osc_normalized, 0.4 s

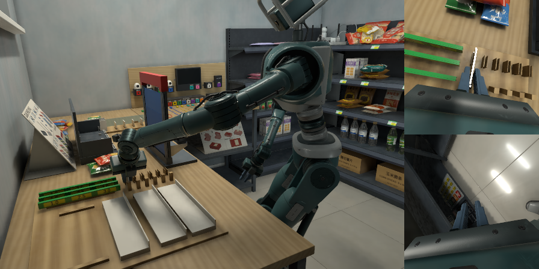R 260 -303 557, 52 -15 -84, -85 -15 -50, 17. L 604 363 845, 37 -44 -82, -77 -64 0, 10. Base. Camera 114 1208 1274, 23 -93 -28, -97 -23 -4

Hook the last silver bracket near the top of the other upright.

[0.000, 0.000, 0.000, 0.000, 0.000, 0.000, 0.68, 0.003, -0.001, 0.003, 0.000, 0.000, 0.000, 0.99, 0.000, 0.000, 0.000]
